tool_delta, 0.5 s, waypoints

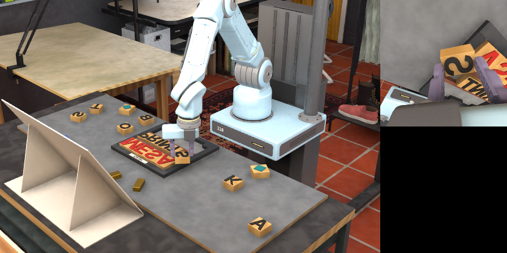R -12 771 1353, 0 100 -1, -100 0 -6, 43. Base. Camera 855, -1 45 89, 100 1 0

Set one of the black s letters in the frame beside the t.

R418499507501500422491 B500500500
